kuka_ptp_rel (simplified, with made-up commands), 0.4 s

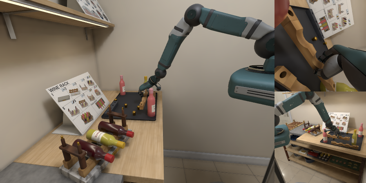R joints -8 59 95 -18 -36, 686 85 76, 24 -32 -91, 80 60 0, 18, tips 15 31 124, 21 64 125, 4 64 125. Torso joints 772. Base. Camera 3 772 462, 70 -63 -34, -68 -74 -4

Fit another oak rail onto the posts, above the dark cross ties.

PTP_REL {A1 -5.32, A2 -8.93, A3 4.74, A4 4.74, A5 9.08}
GRIP(2.8)
SET_thumb({thumb_x -0.1, thumb_y -2.4, thumb_z 1.1})
SET_index({index_x -0.1, index_y 2.4, index_z 0.2})
SET_middle({middle_x 0.5, middle_y 1.1, middle_z 1.1})
